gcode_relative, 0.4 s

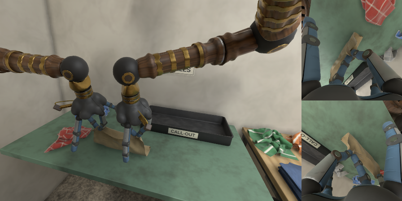R 455 -22 135, 33 0 -94, -1 100 -1, 0, tips 0 -9 180, 116 0 177, 0 9 180, -116 0 177. L 457 159 125, 34 0 -94, 23 97 8, 0, tips 0 9 179, 127 0 172, -1 -10 179, -129 0 171. Base. Camera -42 -196 485, 90 22 -36, 26 -96 6

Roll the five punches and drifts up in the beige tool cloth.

T1 G91 G1 X4.9 Y0.1 Z1.3 A0.0 B-0.4 C0.0 S0.0
T2 G91 G1 X4.7 Y0.1 Z1.2 A0.3 B-0.5 C0.4 S0.0
